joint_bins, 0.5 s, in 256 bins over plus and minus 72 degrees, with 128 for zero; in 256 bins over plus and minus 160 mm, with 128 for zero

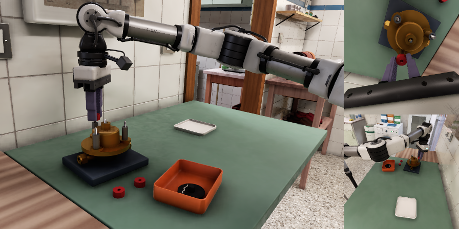R joints 16 100 -86 68 -82 98 -154, 831 198 982, 0 0 -100, -46 89 0, 23. Torso joints 608. Base. Camera 322 626 1183, 53 -80 -29, -83 -56 5

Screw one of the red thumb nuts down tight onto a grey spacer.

128 127 127 129 128 127 137 0 128 128 128 128
